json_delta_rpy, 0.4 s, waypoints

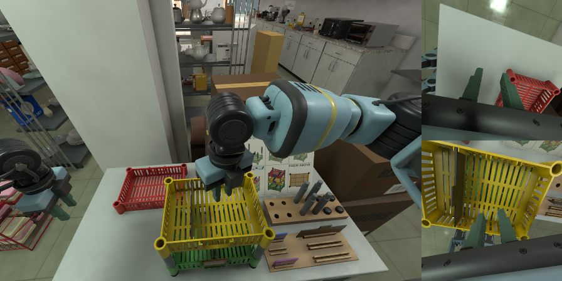R 382 -68 298, -1 0 -100, 37 -93 -1, 22. L 451 366 194, -1 0 -100, 100 4 -1, 32. Base. Head -7 40. Camera 158 -11 656, 76 -10 -64, -13 -99 0

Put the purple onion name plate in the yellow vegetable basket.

{"right": {"position": {"x": -11.5, "y": -82.8, "z": -7.3}, "rotation": {"roll": -0.4, "pitch": -0.4, "yaw": 25.5}}, "left": {"position": {"x": 0.0, "y": -0.2, "z": 0.0}, "rotation": {"roll": 0.0, "pitch": 0.0, "yaw": -0.1}}}
